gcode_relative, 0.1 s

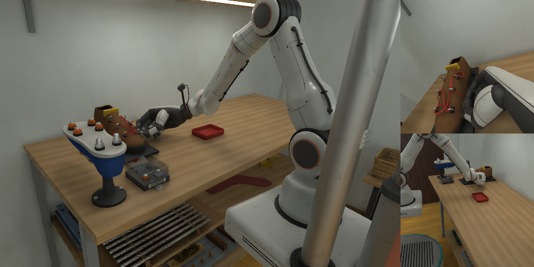R 655 223 42, -9 84 -53, 100 6 -7, 0, tips 25 59 152, 26 77 156, 9 62 99, -14 57 89, -30 57 79. Base. Camera -253 597 445, 75 -55 -37, -58 -82 4

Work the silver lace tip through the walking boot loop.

G91 G1 X0.2 Y-0.6 Z0.8
M100 (middle) 0.0 0.2 -1.0
M100 (ring) 0.0 0.5 -1.2
M100 (little) -0.8 0.2 -1.8
